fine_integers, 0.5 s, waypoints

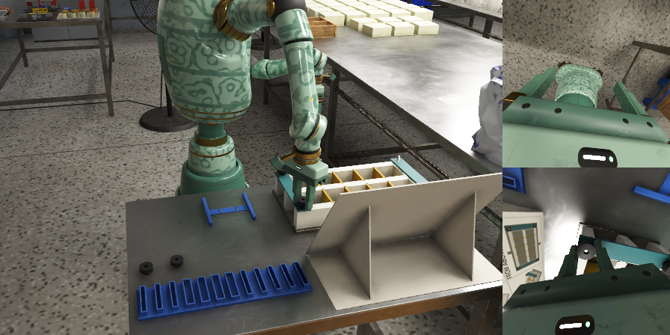R 123 -694 888, 0 0 -100, -45 89 0, 31. L 411 13 836, 0 0 -100, 0 -100 0, 110. Base. Camera -263 -1676 1545, 22 86 -47, 97 -24 1
12268,-69429,88809,-7229,30558,19,3061,41133,1309,83610,-31409,-22,11,11000,0,0,0

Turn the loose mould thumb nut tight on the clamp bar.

12199,-69524,88849,9673,29914,123,2150,41123,1295,83613,-31411,-22,21,11000,-3,-2,1
